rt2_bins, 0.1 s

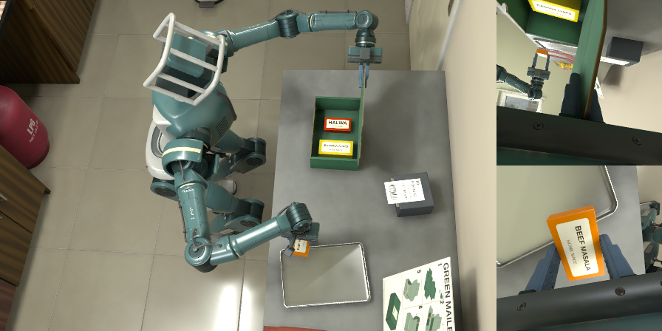R 409 -421 911, 0 -1 -100, -100 10 0, 52. L 591 100 1004, -3 -88 -47, 100 -4 -1, 2. Base. Camera 496 -976 2591, -15 43 -89, 99 9 -12

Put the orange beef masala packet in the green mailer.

0 129 146 132 128 128 128 141 128 128 128 128 128 128 255 128 128 128
